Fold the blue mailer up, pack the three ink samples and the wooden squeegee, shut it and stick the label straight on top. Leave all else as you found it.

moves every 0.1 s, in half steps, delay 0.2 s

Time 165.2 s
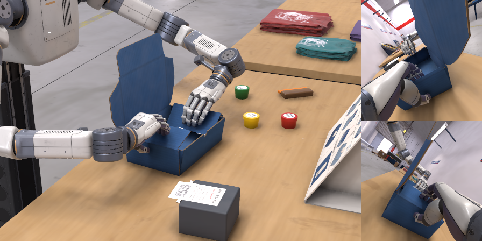C524 R479672607527580554540440569044t515520624i521577625m504579625r488576621l472575609e379651574 L506678657468592478546536581050t515485624i521420625m504421626r487420622l473418609e490634751

R511524507475490538500t500495500i500502500m501500501r499504500l500506500
R506516503485492526500i500503500r499504500 Lm500501500
Rr499504501l500506500
R500504500498500502500
Rm500498500r500501500
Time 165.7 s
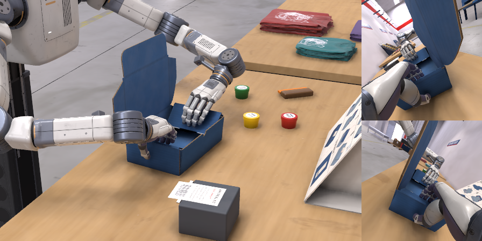C524 R480676608506591540546462580050t515515624i521580625m504581625r487580621l472581609e388646571 L506679657468592478546536581050t515485624i521420625m504421626r487420622l473418609e490634751

Ri500499500r501499500 Lm500500499
L502502500
R500504500499498506500m499497500 L502500498506500501500
R505506505494494527500r500499500 L499496492525506505500
R510508511488490544500 L496494488542510511500m499501500
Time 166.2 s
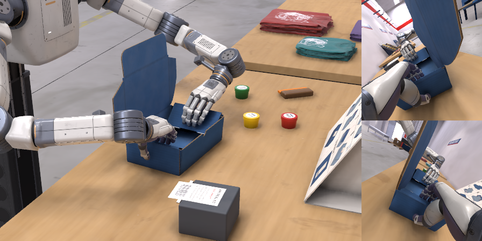C524 R479676608503592539547464581050t515515624i521579625m504580625r488581622l472582609e389646571 L506678657467592480546534582050t515485624i521420625m504420625r487420622l473418609e490634750

R508510511484492548500m500497500 L495496491548508510500
R499510506483496543500 L494504499543504508500
R491508507483496541500 L488506504541504505500
R491508507487496536500 L488510504539504507500
R494520503496498529500 L494518503528502510500m501500500
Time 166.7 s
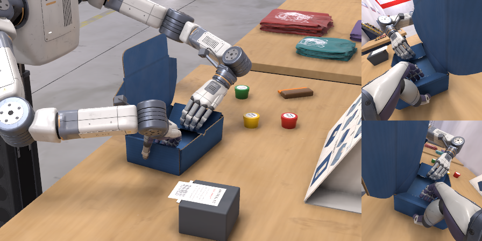C524 R479678610469591528550491586049t515515624i521579625m504579625r488580622l472582609e404641573 L504678657460591514549508587050t515485624i521420625m503421625r487420622l473418609e494627737

R498528498503500520500 L502528502516500514500r500501499
R499528496504500512500r500499499 L502530502
R500524500m501500500 L500524500
R500522500 L501526504
R500522498500500500500t500505500i500495500m500499500l500495500 L501528504t500495500i500505500m500499500r500504501l500505500e497504492
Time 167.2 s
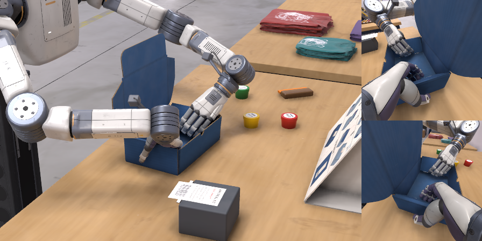C524 R477683610455585527550499587049t515515624i521579625m504578625r488580621l472582609e409640576 L504682657456586525549500587050t515485624i521420625m504420625r487421621l473418609e494627728

R500512498497500496500r500500501 L501520504500500498500
R497502496493500491500i500495500l500495500 L499510508497500494500i500505500r500505500l500505500
R496492499492500487500t500503500i500495500l501500500 L497498508495500493500t500496500i500499500r500505500l500498500
R494486499492502485500t500503500i500495500e471492478 L495490511492500489500r500505500
R492492497489502481500i500501500l500501500 L497494508490500485500t500497500r500501500
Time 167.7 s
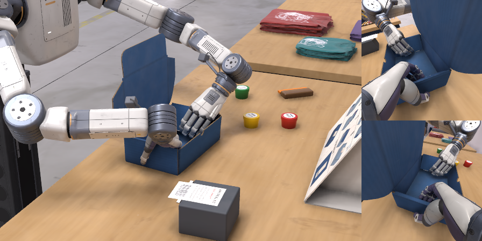C524 R477683609461589522549500587041t515520624i521573625m504578626r488580622l472578609e406641574 L504683658462590523550499587043t515480624i522424625m504419625r487426621l472422609e494626733

R491504495489500479500t499503501i500501500 L499506508487498481500t500497500r500500499
R493514495489500477500 L501514508487498480500t500497500i499500500
R495516495489500479500t500503500m500499500 L503516510487500480500t500497500r500501500
R496512497492500487500t500505500 Lt500497500i499500500r501500500
Rt500505500 L503504506i500500501
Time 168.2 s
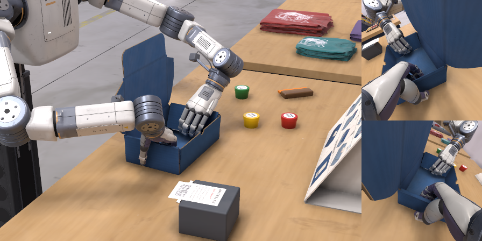C524 R476685608479597513550499587037t515524625i521575626m504578626r488580622l472579609e398641570 L504685660478597513549499587040t516475624i521420625m504419625r487425622l472419609e494627743

R500504498t500504500 Lt499498500
R499502496t500504500 Lt500498499i500503500m500501500r500501500
Rt500504500 L503500504t501486496i500510498m500504499r500502500l500501500
R497500496t500504500 Lt503474491i500517497m500508499r500504499l500502500
Rt500504500i500499500 L503500504t503470487i500521496m500509498r500505499
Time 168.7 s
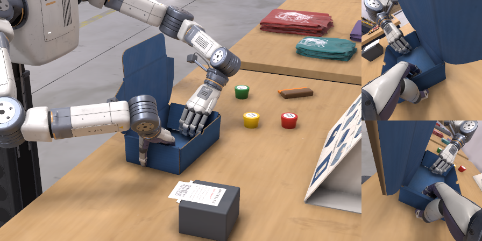C524 R476685608480597512550499587032t515531625i521576626m504579626r488580622l472579609e396641569 L505685660479597513549499587032t516468623i521421625m504422625r488424622l472420609e494628745

R497502496t500504500 L503500504t503473488r500506499l500502500
Rt500504500 Lt502474488i499522495m500509498l500502500
Rt500504500 Lm500510498l500502500
Rt500504500 Lt502474489i499522495m500510498l500502500
Rt500508497i500494499m500497499r500499500l500499500 Lt503475489m500509498r500506500l500502500
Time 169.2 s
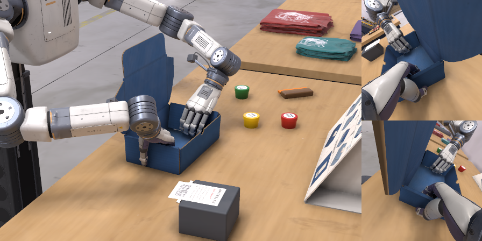C524 R476685607480597512550499587028t515535625i521576626m504579626r488580622l472579609e396641569 L505685661479597512550500587019t516462621i521428625m504427624r488426621l472423609e494627746

Rt502522490i499486497m500492498r500497499l500498500 Lt503475489m500509498l501502500
Rt504534482i499480495m500489497r500495499 Lt503474488i500517496r500505500l501502500
Rt505535481i499480495m500489497r500495499l500497500 Li500517495m501508497r500505499l500502500
R500500498502500498500 L500500500498500502500t503473487i500517495m501509497r500505499l500502500
R497498494507500495500t505532483r500496500l500497500 L503498506493498505500l500502500
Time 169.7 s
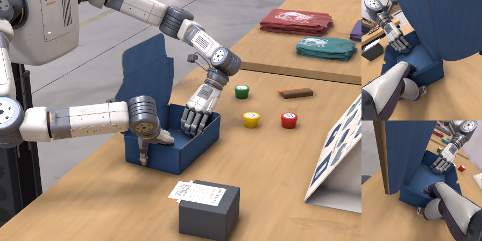C524 R475685607479597512550500587018t515540623i521572625m504574624r488576621l472576609e396641569 L505685661479597513550499587014t516460622i521432625m504431624r488431621l472426609e494627746

R495496493511500492500m501494499r500496500 L505498509487498506500l500502500
R494498489513500492500i500483496m501494499r500496500l501497500 L508498511485500508500r500504500l500502500
R495500491506502497500 L505500509494500503500t502476488i499517495l500502500
R499502492493502505500t503526486i499482495m500493498r500496500l501497500 L505502507510498497500i499519494m500509497r500505499l500502500e506486499
R499502494485504510500 L503504506515496494500i499520494m500510497r500507498
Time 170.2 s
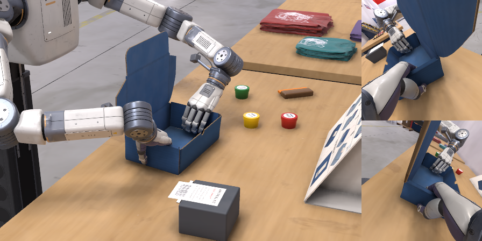C524 R475685606483597518549492587012t516545622i521570625m504572624r488572621l472573609e393641569 L506685662476597506550507586010t516456621i521431625m504431624r488431621l472429609e493629748

Ri499481495m500492498r500495499l500498500 L503504504512496496500m500510497l501502500
L503504504504498499500
Rr500495499l500498500
Li499519494m500510497l500502500
hold
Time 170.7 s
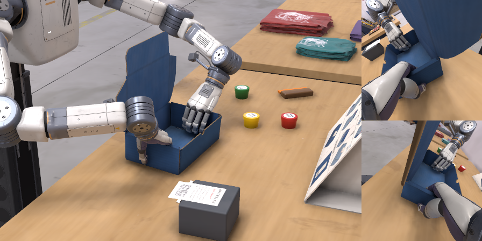C524 R474685605480597512550499587006t516547621i521567624m504569624r488569621l472571609e395640568 L506685663480597512550500587006t516454621i521433625m504433624r488433621l472431609e494627747

R497502492506502499500t503524487l500498500 L505502507497498504500
R496500488511502494500i499485495r500497500 L506502511493498507500t503479489i500519493l501502500
R494500487513502494500t502524487i499484495m500495498l500498500 L508502515489498508500
R494500485511504494500r500497499 L508504517491498507500
R496502484500506500500r500496499l501498500 L508506515504496501500i499520493m501511496r500505499l500502500
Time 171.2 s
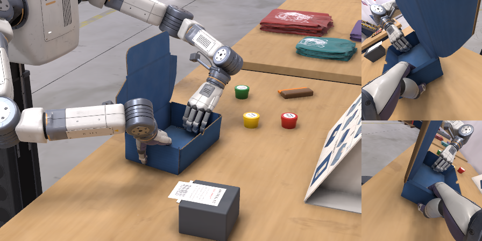C524 R474685605482597516547494588004t516548621i521566624m504567624r487567621l472569609e394641569 L506684663477597507551506586005t516453620i521433625m504433625r488434621l472434609e493628748

R498502486491508505500t503527484 L508506513515494494500t504476487i499519493m500509497r500503500
R498504488491510505500 L508506511513494494500
Rt503525485i500482494m500493498 Lt503478487i500520493r500505499l501503499
L508506511504496501500
hold
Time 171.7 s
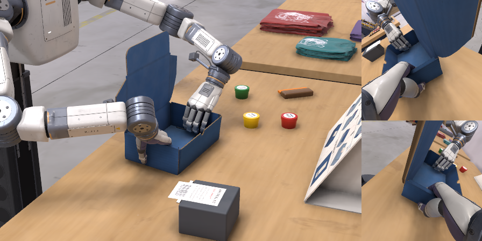C524 R474685605480597511548500588004t516549621i521568625m504568624r487568621l472569609e395640568 L506685663480597511550500586003t516451620i520433625m504433625r487433622l471434609e494627748

hold
R496502484506506499500 L508504513499498504500
R494502483512506496500 L508504515493496507500
R493502481513506494500 L510504517491496509500
R493502481511506494500 L513506519493496509500
R493504481500508500500 L512506517504494501500
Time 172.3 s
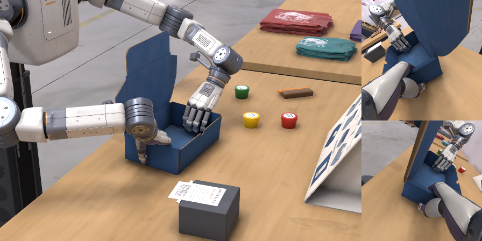C524 R474685605481597515547495588004t516549621i521567625m504568624r487567621l472569609e394641569 L506684663478597507551505586003t516451620i520433625m504433625r487433622l471434609e493628748

R496504482491512505500 L510506517515492494500
R496504484491512505500 L510506517513490494500
hold
L510508515504494501500
L510506515
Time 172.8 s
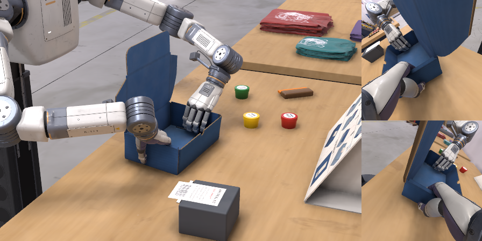C524 R474684604479597511547500588004t517550621i521569625m504569624r487569621l472569609e395640568 L506684663480597511551501586004t515450620i520432626m503432625r487432622l471433609e494627748

hold
R496504486505506505500t502519490i499485496m501495499r501496499 L508506513507496507500t503485492i500517495m501509498r501505499l501502500
R499502490510506517500t501514493i499488497m500496499r501497499 L503504510514496516500t502489495i500515496m501507498r501504499
R503502496513506524500t501511495i499490498m500497500 L501502506517496524500t502493497i500512497
R504504499516506528500t501509496i500492499m500498500r500498500l500499500 L496506503520496530500t501495498i500511497m500505499r500503499l501502500e504496455
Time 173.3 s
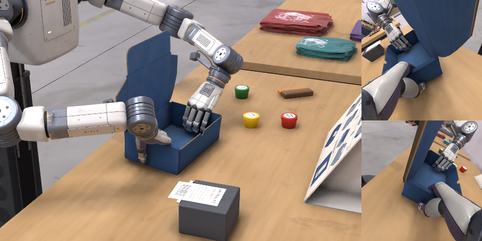C524 R474684605476596514547499588004t516549621i521568625m504569624r488569621l472569609e396640569 L507684663476596513551501586004t515451620i521432626m504432625r487432622l472433609e494627746

R505506505516504530500t501508496i500493499m500499500r500499500 L494508501522496531500t502495498i500509498m500504499r500502500
R505510509517502534500t501508497i500495499m500501500r500500501 L492512499523496533500t503494497i500506498m500501499
R505516509516502530500t503508497i500497499m500500499 L492520499520498530500t505492497i500504499m500501500r500501500l501501500
R503526508511502523500t503508497i500497499r500499500l500499500 L492528503t504492498i500504499m500501500r500501500
R501532504r500498499 L495536507t504491497
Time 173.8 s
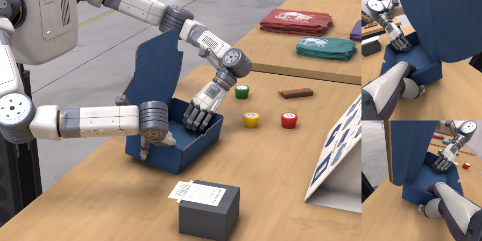C524 R474681606461589524549498587008t513544623i521565625m504569624r488568622l472568609e404639572 L505681662459588523549500587007t512459623i521438624m504435624r487435622l472435609e495626735

R500538502t503510496m500501501 L497538506r500501500
R500536500r500499500 L501538508r500501500
Lt504490497
Ri500501500 L503534508i500501500r500501500
hold
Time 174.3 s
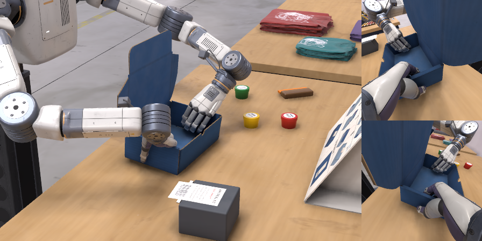C524 R474683607461589523548498588012t513539625i521563624m504569625r488566621l472567609e405640573 L504682662461589523550500586009t512461624i521439624m504436624r487436621l472436609e494626734

Rr500499500 Lr500501500
R509506495500500502500 L510508497500500502500
Lr500501500
Rt502513496i500499500m500499500l501499500 Li500503499m500501500
L498504498t501490497r500501500
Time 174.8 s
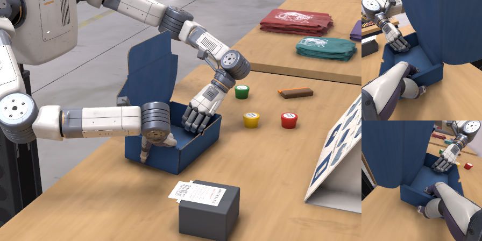C524 R476683606463591520546499589011t516541624i521564624m504569625r488565621l472567609e404640572 L506683661464591522552500586008t515460624i521439625m504436624r488438621l473436609e495626736

hold
R500510502507504509500r500499500 L498510500505496509500r500501500
R493522505511506519500 L493524505509494519500
R485532508514508528500 L489534510514492526500t501489496i500502500r500501500
R487534506512508527500 L491536511513494524500t504488496
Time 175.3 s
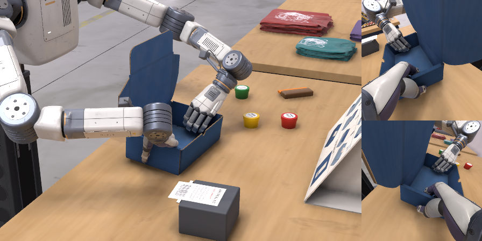C524 R475682607461589522547498588011t513540625i521563624m504568625r488564621l472566609e405640573 L505682661460589523550500586009t512462625i521439624m504437624r488439621l472436609e494626734

Lr500501500
Rt505514495 L503538508
Lr500501500
hold
hold
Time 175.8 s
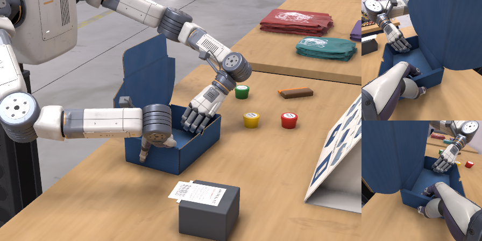C524 R474682608459588524548499588012t512539625i521563624m504568625r488564621l471566609e405640573 L503682661459588523550501587010t512463625i521440625m504437624r488440621l472436609e494627733

Lr500501500
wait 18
L501528510510492517500
L500518514510492515500
L498510516508494513500i500501499
R496534497511506521500 L498504518506494511500
L502508518i500503499m500501500r500503499
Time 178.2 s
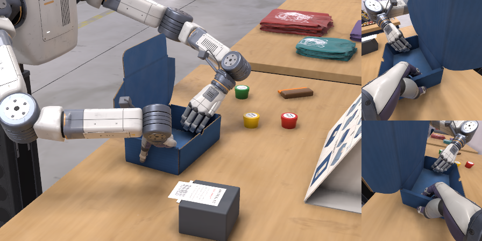C524 R474683607459588523548499588012t513539625i521563624m504568625r488564621l472566609e405640573 L503682662459588524550499587008t512461624i521439625m504437624r487439622l472436609e494627736

L506512517t503491497i500504499
L508520513i500506499r501505498
L508524513506494511500t502493498i500506498
L508528513508494513500
R496534499 L508534513508494513500t503491497i500504499r500502499
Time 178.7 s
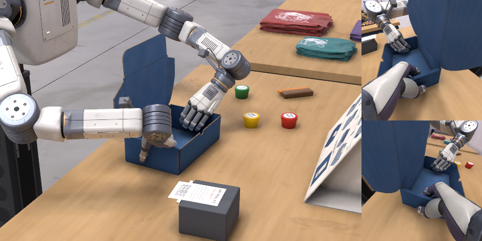C524 R474683607459588523547499588012t513539625i521563624m504568625r488564621l472566609e405640573 L503681663457587524550500587006t513459624i521438625m504437624r487439622l472436609e494627736

L508538513508492513500
L506542515508492515500
L506542515510492517500
hold
hold
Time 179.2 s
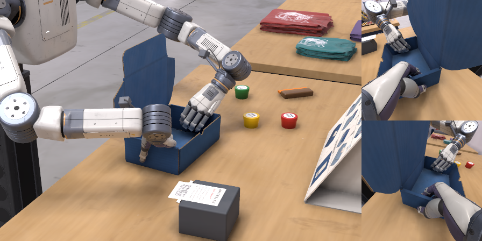C524 R474682608459588523547499588012t512539625i521563624m504568625r488564621l471566609e406640573 L503682663457587524550501586006t514459624i521438625m504437624r487439622l472436609e494627735

hold
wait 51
R498526498 L506538511
R500516498509506519500t504507497i500502500m500501500r500502500l501502500 L503536508
R502508500t503494499i500506501m500503500r500506500l501506500 L501534504
R504500499508504515500t503484500i500509501m500504501r500508500l501508500 L498532502
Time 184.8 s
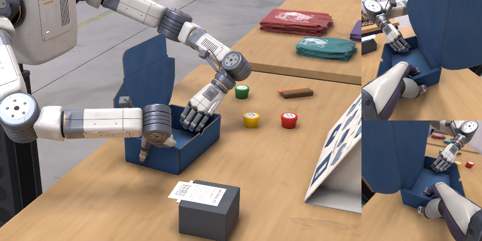C524 R474682608458588523548499588012t512539625i521563624m504569625r488564621l471566609e406640573 L503682663458587524550500586006t515459624i521439625m504438624r487439622l472436609e494627735

R504490501505504505500t502482500r500507500l501507500 L498532502
R506478503499502496500
R506466501495502491500t500495500
R504456499494502487500
R503434496494506483500
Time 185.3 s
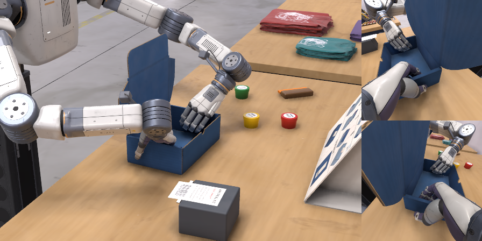C524 R474676608461589523549500587037t515521624i521572625m504572626r488573621l473575609e404639572 L503682662456587524549501587006t516459624i521439625m504438624r487440621l472436609e494628735

R502414488498512482500
R501408474511526490500e459472467
R497416462527538505500e452478470
R496426452542546515500
R495430450549550520500
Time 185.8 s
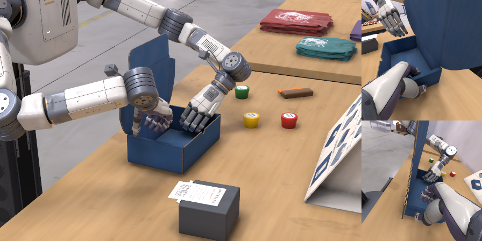C524 R473654604473589537566489575036t515521624i521572625m504572626r488573621l473575609e395634564 L503682662456587523548501588006t516459624i521439625m504438624r487440621l472436609e494628735

R493434450551554521500
R490434455551554521500
R484436474551554521500
R481436496553554521500
R475438524553552521500e386480493
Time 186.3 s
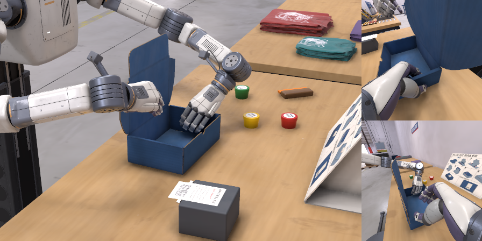C524 R469635596488559580593479529036t515521624i521572625m504572626r488573621l473575609e378632561 L503682662456587523548501588006t516459624i521439625m504438624r487440621l472436609e494628735

R471440542553552521500
R469444553549550520500
R470448550545548518500
R479460541536538515500
R490474528526524511500e454474506
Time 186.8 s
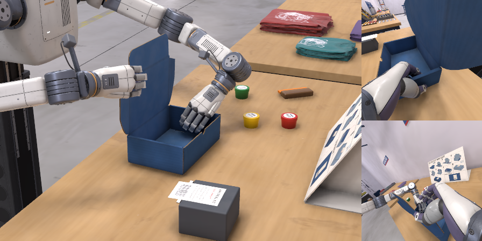C524 R462618607521521595598493480036t515521624i521572625m504572626r488573621l473575609e349622559 L503682662456587523548501588006t516459624i521439625m504438624r487440621l472436609e494628735

R500488512515512506500e477498507
hold
hold
R508504497500500500500
hold
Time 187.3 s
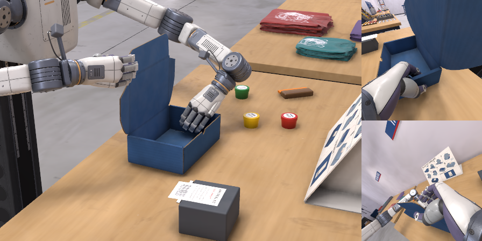C524 R460615610528514595596499472036t515521624i521572625m504572626r488573621l473575609e343618560 L503682662456587523548501588006t516459624i521439625m504438624r487440621l472436609e494628735

hold
R505504495 L499532506 B500501499
R505504493 L497532504510496515500 B500503498
R507504493 L497530504 B500505498
R507504491 L497530504510494515500 B500506497
R507504489500498502500 L496530503 B500508496
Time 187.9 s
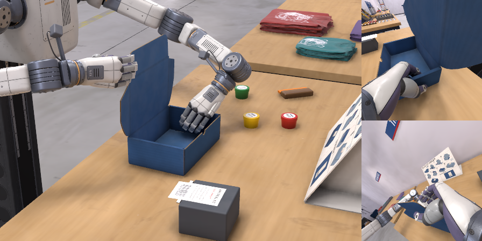C524 R461615610529514595596499471036t515521624i521572625m504572626r488573621l473575609e343619561 L503682662456587523548501588006t516459624i521438625m504438624r487440621l472436609e494628735

R506504485 L494530501 B500509495
R506504485500496500500 L494530499510494513500e495508480 B500510495
R506504483 L494530497e495508480 B500511494
R506502481 L494530497510494515500e493510481 B500513493
R506502481500498502500 L491530495508494515500 B499514492
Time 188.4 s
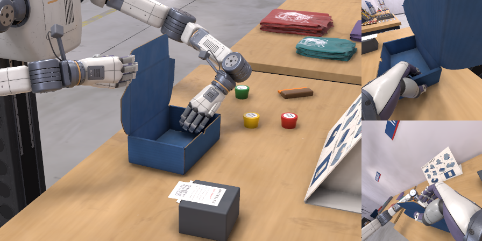C524 R460615610528514595596499471036t515521624i521572625m504572626r488573621l473575609e343620567 L503682662456587524548501588006t516459624i521438625m504438624r487440621l472436609e497627737

R507502479500496502500 L493530495510492515500 B499515492
R507502477500496500500 L491530493510492513500 B500516492
R507504477500496500500 L491530491 B500516492
R507504477500496500500 L491530491510494513500 B499516491
R507504475500496500500 L493530491510492515500 B499516491
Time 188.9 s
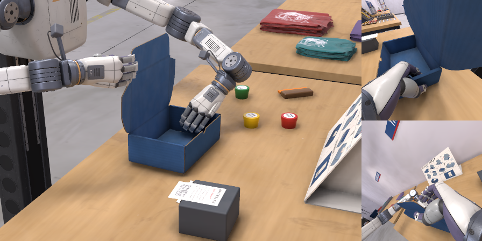C524 R461615610529514595596499471036t515521624i521572625m504572626r488573621l473575609e343622576 L503682662456587523548501588006t516459624i521438625m504438624r487439621l472436609e501628740

R505502475500496500500 L493530493 B499516491
R506504473500496502500 L493530491508494513500 B499517491
R507504475500496502500 L493530491510494513500 B499517491
R509504477500496502500 L493530491510492513500 B498516491
R507502475 L493530491510492513500 B498515492
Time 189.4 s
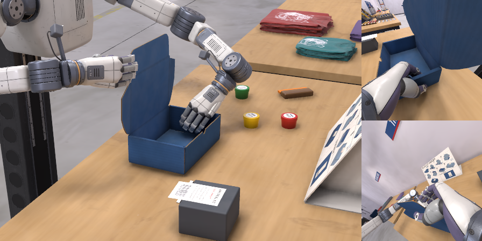C524 R461615610528514595596499471036t515521624i521572625m504572626r488573621l473575609e344623585 L503682662456586524549501587006t516459624i521438625m504438624r487440621l472436609e505628742

R505502475500496500500 L493530493 B499515492
R507504477 L493530493510494513500 B499514492
R509504479 L495530495508494513500 B498513493
R508504481500498500500 L495530495508494513500 B498512494
R506502481500496500500 L494530497 B499511494
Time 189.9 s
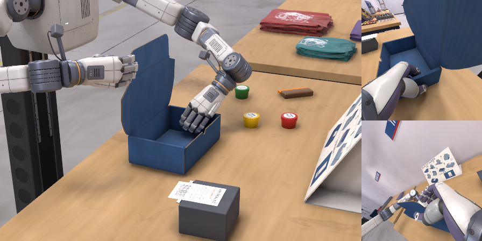C524 R461615610529514595596499471036t515521624i521572625m504572626r488573621l473575609e346625593 L503682662456587524548501588006t516459624i521438625m504438624r487440621l472436609e508629743

R506504483 L494530497510494513500 B499510495
R506504485 L496530499 B499508496
R504504487 L496530503 B499507496
R507502489 L496530503 B499505497
R507504491502498502500 L497530504510496513500 B500503498
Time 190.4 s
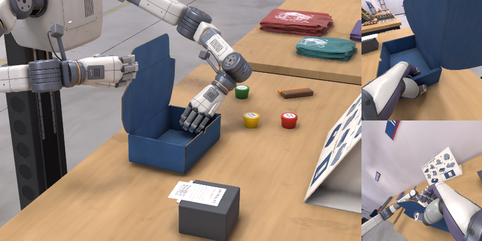C524 R460615610529514595596499471036t515521624i521572625m504572626r488573621l473575609e348625598 L503682662456586523548501588006t516459624i521438625m504438624r487440621l472436609e510629744

B500502499
R505504495
R503502496500500500500
hold
hold
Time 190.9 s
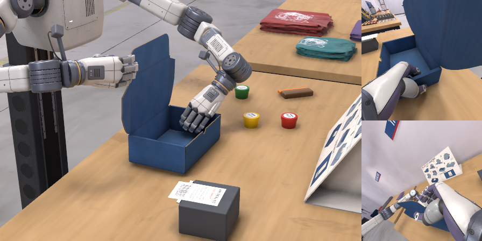C524 R460615610528514595596499472036t515521624i521572625m504572626r488573621l473575609e348626599 L503682662456586523548501588006t516459624i521438625m504438624r487440621l472436609e510629744

R506504497
hold
hold
R518506498500494500500 L504504497500500500500t500487495i500505498m500501499
R531508502498488500500 Lt502479491i499510497m500504499r501502499l500501500
